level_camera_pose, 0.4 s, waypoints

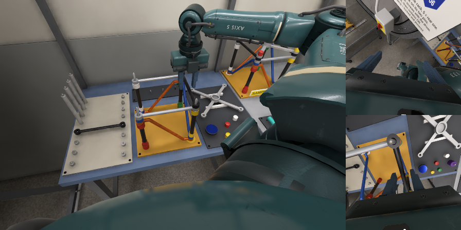R 51 355 464, 0 100 0, 98 0 21, 36. L -292 28 -236, -35 84 41, 68 -8 73, 110. Base. Head -42 48. Camera 553, 0 74 67, 100 0 0
R513589366500600500598500521036 L427507191465584541568492573110 B500500500 E500500

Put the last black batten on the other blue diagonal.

R508578362500600500599500511036 E501500
